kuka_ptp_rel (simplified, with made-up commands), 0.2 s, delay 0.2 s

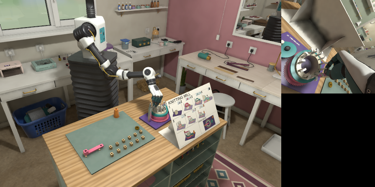R joints 30 -3 71 -32 -76 30, 566 -285 935, -12 -20 -97, 84 -54 0, 0, tips 15 40 125, 16 55 126, 7 45 62, -10 43 56, -22 42 51. Torso joints 446. Base. Camera 753 -1387 1672, -22 83 -51, 96 27 2

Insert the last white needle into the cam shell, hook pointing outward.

PTP_REL {A1 -0.04, A2 0.02, A3 -0.42, A4 -0.05, A5 0.39, A6 0.25}
